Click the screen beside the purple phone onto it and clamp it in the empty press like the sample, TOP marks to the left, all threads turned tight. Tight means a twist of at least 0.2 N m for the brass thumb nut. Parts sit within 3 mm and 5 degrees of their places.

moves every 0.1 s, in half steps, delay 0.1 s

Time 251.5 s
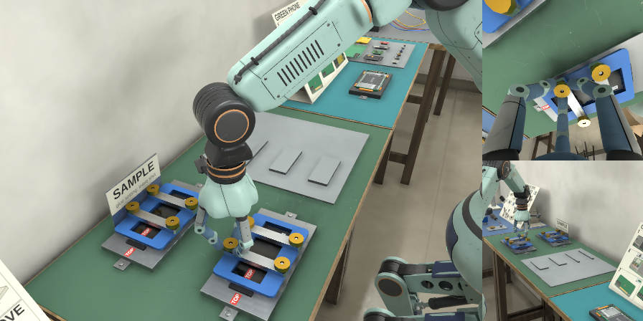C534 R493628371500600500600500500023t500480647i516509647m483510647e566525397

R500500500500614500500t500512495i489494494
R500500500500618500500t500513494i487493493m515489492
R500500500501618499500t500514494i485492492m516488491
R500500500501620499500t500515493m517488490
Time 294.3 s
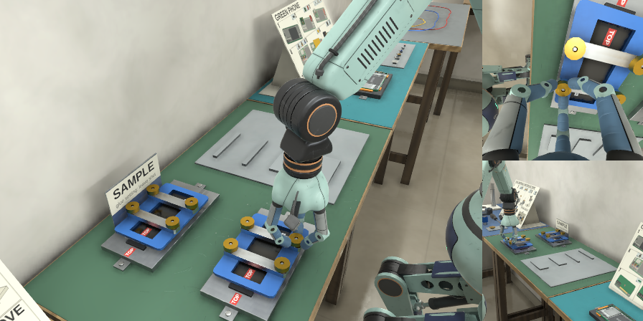C534 R523628374500600500431500572021t500482646i518508646m485510646e583510402

R499498501500542500500
Ri478497490m512485491
hold
Ri477499490
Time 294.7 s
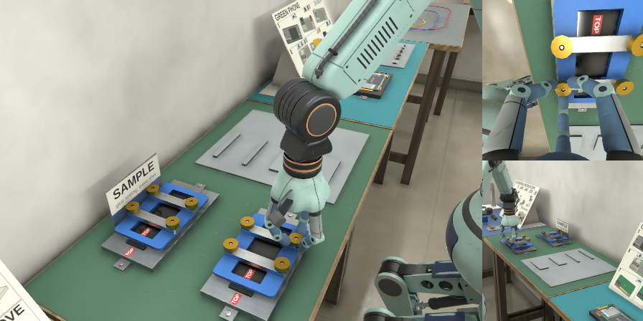C534 R523628374500600500450500587021t500482646i519506646m485510646e583510402

R499498501501506501500
R499498501501530501500
R499498501500552500500i477500490
R500500503500540500500
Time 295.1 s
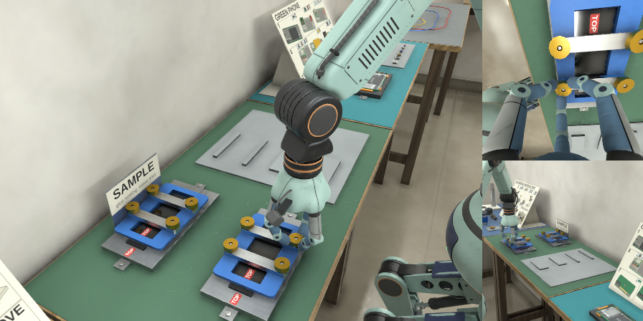C534 R523628374500600500458500591021t500482646i518506646m483507645e583510402

Ri478502490
Rt501513493i482496491
hold
R501500501500506500500
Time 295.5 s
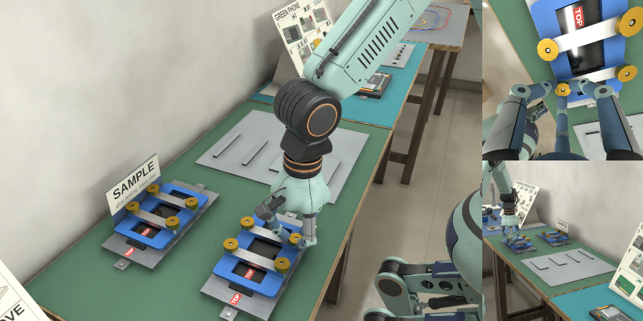C534 R522628374500600500474500597021t500482646i515511646m484508646e583510402

R500500500500530500500t501516492i480493489m515487490
R500500500500552500500t501517492i479492488m516486489
R501500501500540500500t501517491i477493487m516484488
Rt501517491
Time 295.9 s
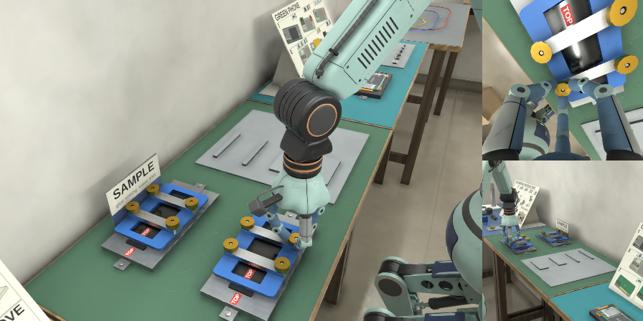C534 R522628374500600500497500600021t500482646i517509646m485510645e583510402

hold
hold
R499498501t500509496i487496495m508492495
R499496501500496500500t500501500i499500500m501500500
R500496500500468500500t500498500i502501500m498501500
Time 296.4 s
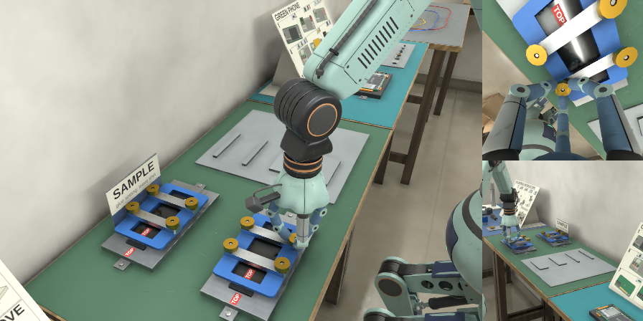C534 R522628374500600500499500600021t500481646i517508646m485510645e583510402

R500494500500436500500t500496500i503502500m496501500
R500482500500420500500i502502499
R499472496500416500500m498501500
R486474475500418500500t500498500i501501500m498501500
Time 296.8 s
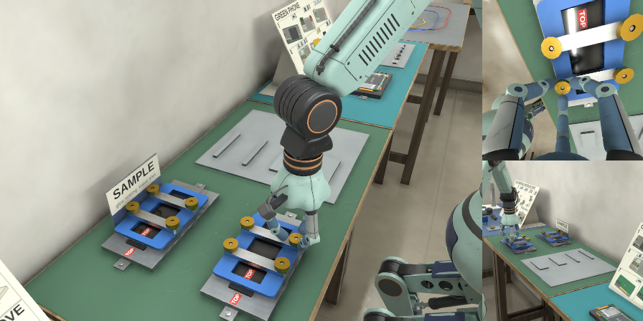C534 R522626374500600500460500592028t500477646i520510646m482511646e584509403

R474482453501416499500i501501501m498501501
R469492442501416499500i501501501m498501501
R470502443499416499500
R479516462499418499500m499500500
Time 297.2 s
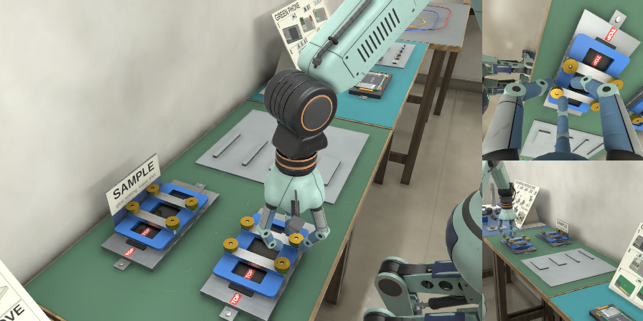C534 R518622365500600501414499550032t500476646i521512646m480512646e582511399

R490528480499424501500i500501500m499500500
R495528491499450501500
R499520499
R500512500500498500500
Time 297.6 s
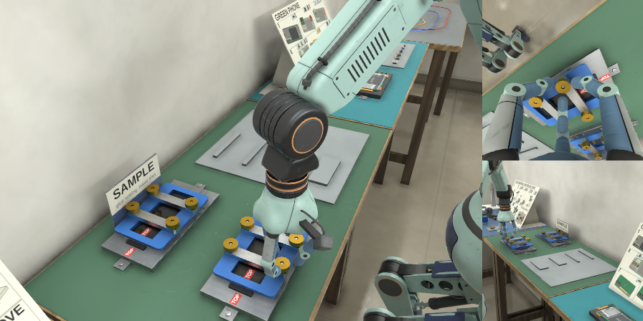C534 R515627360500600500400500501033t500475646i521512647m479512646e577515395

hold
hold
hold
Rt500505500i496497500m504497500
hold
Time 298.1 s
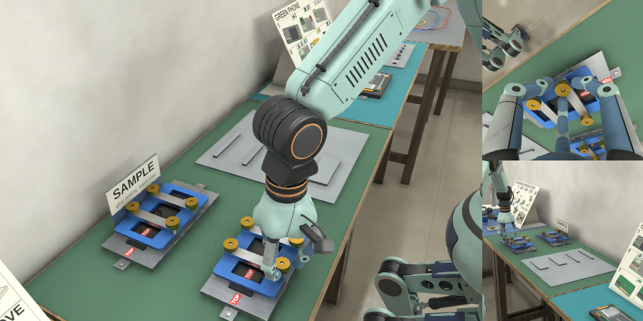C534 R515628360500600500400500500033t500476646i521512647m479512646e577515395

R500500500500502500500t500505500i496497500m504498500
Rt500501500i499499500m501499500
R500500500500502500500t500509496i488493494m512493494
R500500500500504500500t500517491i478488486m522487486
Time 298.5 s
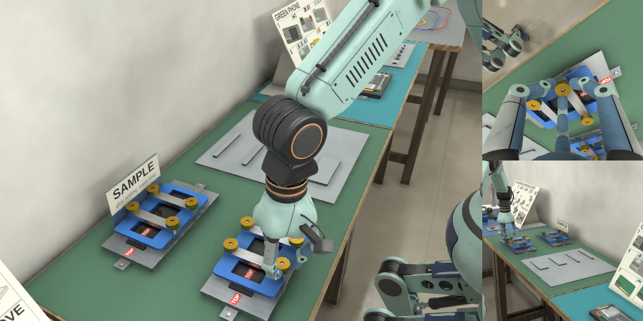C534 R515628360500600500400500501023t500481646i517510646m483510646e577515395

R500500500500508500500t500520489i475486483m525486483
R500500500500514500500t500518490i476488485m523487485
R500498500500526500500t500518490i475488484m524487484
R499498501500532500500t500519489i473488483m525486483
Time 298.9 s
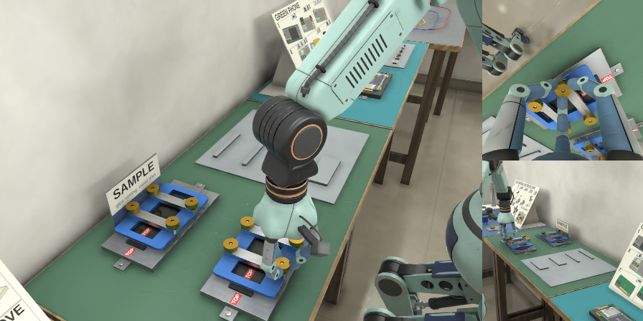C534 R515628360500600500400500509020t500483645i517508645m484509645e577515395

R499498501500522500500t500520489i472488482m526484482
Ri471489481
Ri470490481m525482482
Rm524482482
R500498500500506500500
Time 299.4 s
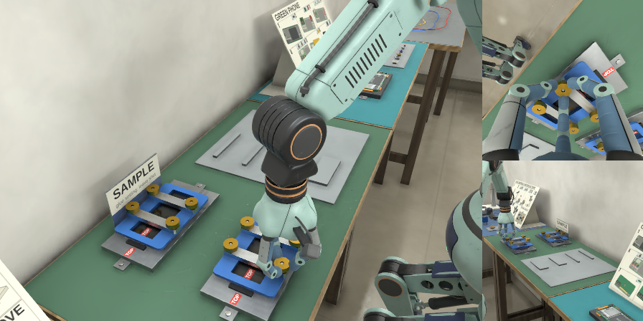C534 R515628360500600500402500522020t500483645i518507645m485510645e577515395

R500498500500530500500
R500498500500550500500
R500498500501538501500
R500498500501516501500i469493482m521479483
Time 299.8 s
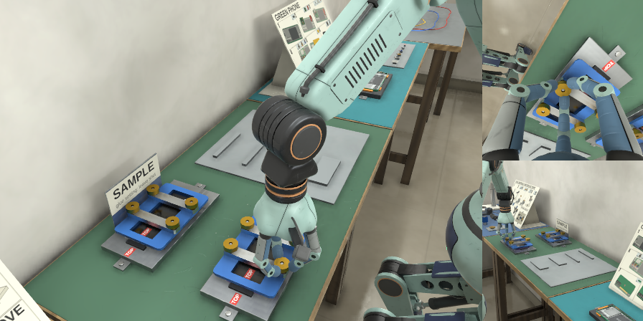C534 R515628360500600500409500541020t500483645i518506645m487512645e577515395

hold
Ri468495481m519477483
R500498500500506500500
R500498500500530500500i468496482m518476484
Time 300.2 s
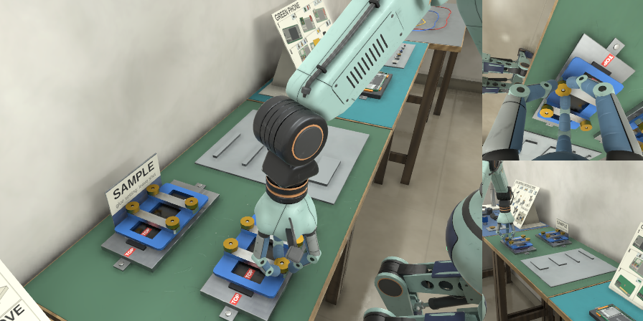C534 R515628360500600500411500546020t500483645i518505645m488513645e577515395

R499498501500550500500
R499498501500540500500i467497482m518475484
hold
Rt501519490i467498482m517474483
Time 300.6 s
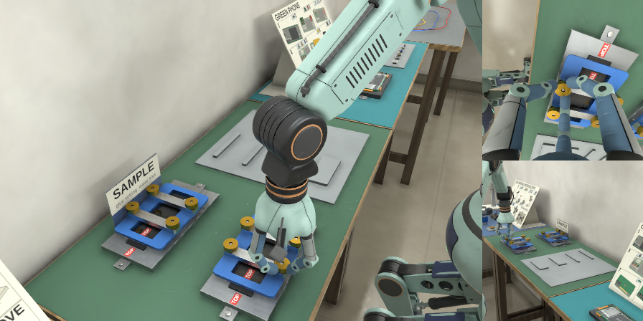C534 R515628360500600500426500567020t500483645i518505645m487512645e577515395

hold
R500498500500506500500
R500498500500530500500
R500498500500552500500t501519490i470495483m518476484
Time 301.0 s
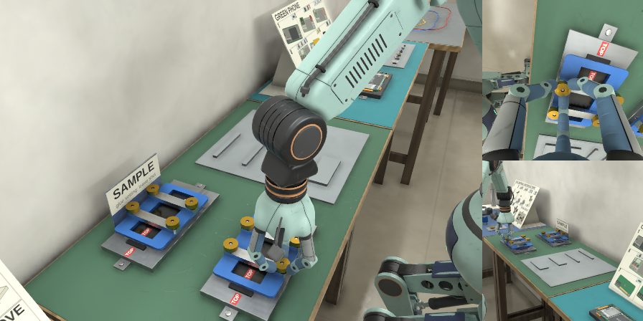C534 R515628360500600500429500570020t500482645i516509645m486510645e577515395

R500498500500540500500
hold
Rt501519490i470496483m517475483
hold
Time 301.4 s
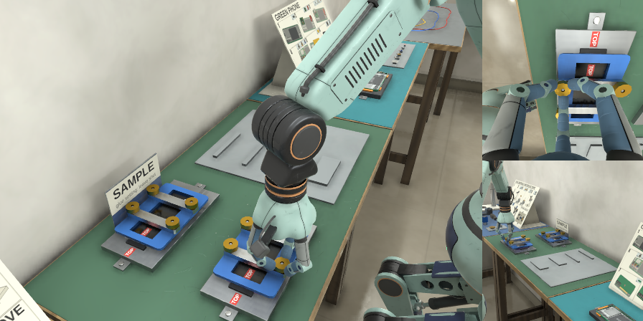C534 R515628360500600500445500584020t500482645i516508645m485510646e577515395

R500500500500508500500
R500500500500532500500
R500498500500554500500
R500498500501542501500
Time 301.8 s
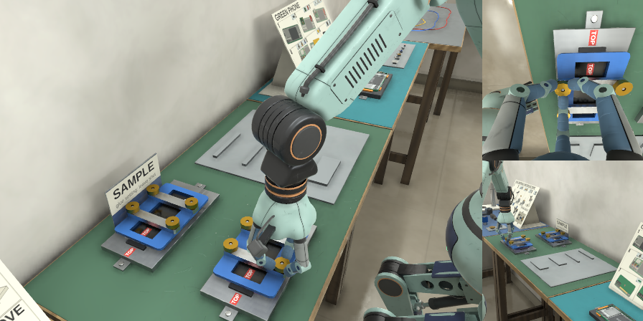C534 R515628360500600500453500588020t500482645i516508645m485510645e577515395

Rt501518491i470497484m520480484
R501500507500504500500t501515492i471496484m519499492
R505500512t500512493i481487487m514509497
Rt500510495i484488490m512510499
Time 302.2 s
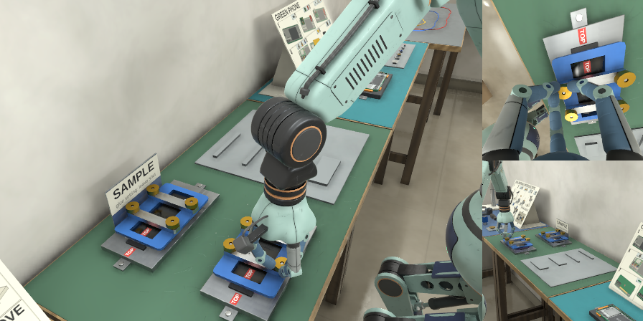C534 R514628358499600500470500595014t500487644i513509645m490489637e577515394

Rt500507497i488492493m507504499
R505500512t500502499i495499498m502502500
R504500510501496499500t500499500i499503500m499501500
R505498509501480499500t500498499i501504500m497502500
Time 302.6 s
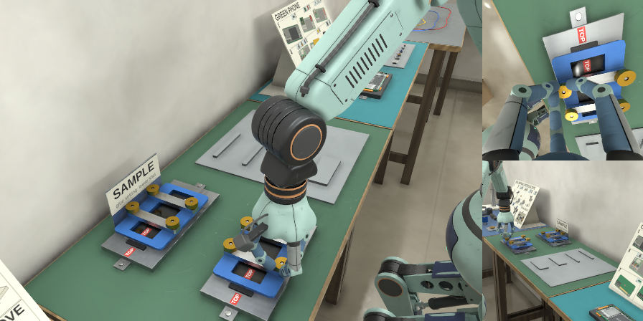C534 R514628359500600499470500596016t500484645i516506645m490489638e577515395

R504496507501464499500t500497499i502505500m496503501
R503484506500456500500t500499499
R497472508500454500500i500503499
R485472528500454500500t500499501i501501500m496507503
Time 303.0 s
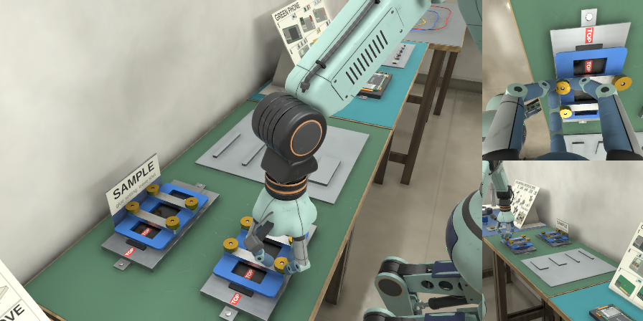C534 R515625360500600500447500585022t500481644i518511646m486491638e578514396

R471482554500454500500t500497502i502501501m495513506
R460492575500456500500t500496502m494513506
R454498583500456500500t500496501i502500501m496513505
R458500576500456500500m497509503
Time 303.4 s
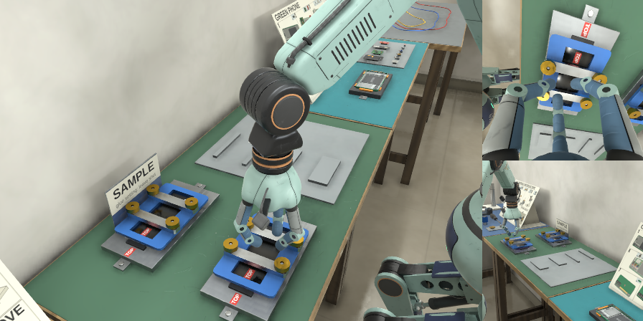C534 R509622370500600500424500565026t500478646i520512646m481502643e578514400

R464502565501456501500
R477516546501456501500t500499500i501500500m499503500
R487528525501458499500m499502500
R494528508501474499500
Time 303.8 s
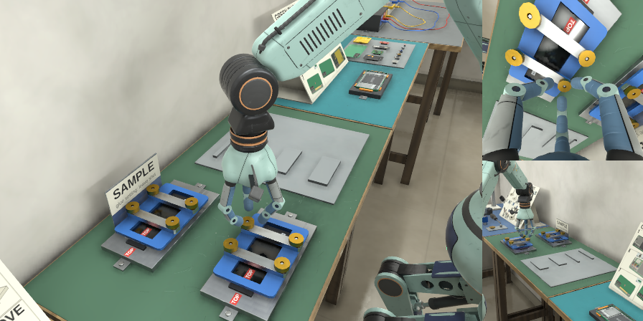C534 R501623384500600499407500537032t500476646i521512646m479511646e574516404

R499522501
R500514500
hold
R500500500
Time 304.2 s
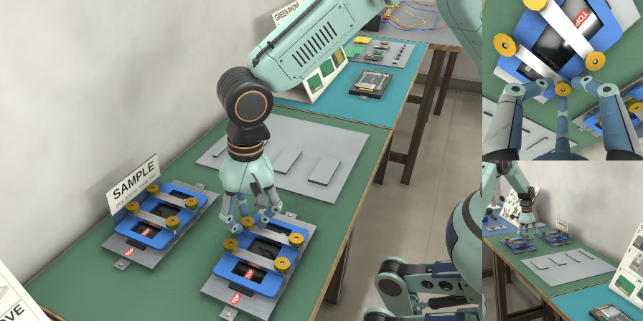C534 R501628385500600500403500526033t500475646i521512646m478512646e571519404

hold
Rt500504500i496498500m504498500
hold
Rt500504500i496498500
Rt500504500i496498500m504498500
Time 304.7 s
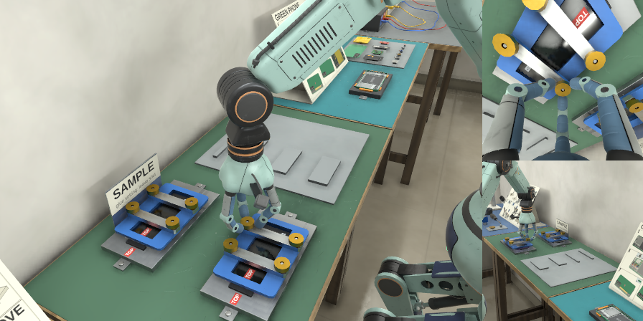C534 R501628385500600500403500526026t500479646i518511647m482510646e572519404

R500500500500502500500t500503499i495497498m504498499
Rt500508496i488493493m511494494
R500500500500504500500t500514493i481489489m517490490
R500500500500508500500t500514493i481489489m518490489
